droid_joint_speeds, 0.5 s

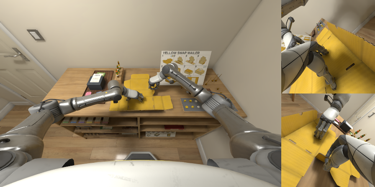R joints 44 32 -40 86 79 -73 -49, 651 -104 55, 3 0 -100, -3 100 0, 0, tips 17 34 122, 21 48 120, 7 47 70, -11 45 62. L joints 41 42 -64 108 62 -45 -30, 563 50 14, 21 -7 -98, 2 100 -7, 104, tips 8 14 131, 25 -108 136, 7 -113 135, -11 -113 131. Torso joints 835. Base. Head 0 52. Camera 130 0 667, 61 0 -79, 0 -100 0

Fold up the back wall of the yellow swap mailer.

[-0.25, 0.17, -0.03, 0.57, -0.28, 0.17, 0.22, 1.00, 0.000, 0.000, 0.000, 0.000, 0.000, 0.000, 0.000, 0.001, -0.002, 0.000, 0.003, -0.003, 0.00, 0.00, 0.00, 0.00, 0.00, 0.00, 0.00, 0.10, 0.000, 0.000, 0.000, 0.000, 0.000, 0.000, 0.000, 0.000, 0.000, 0.000, 0.000, 0.000, 0.000, 0.000, 0.000, 0.000, 0.00, 0.00]
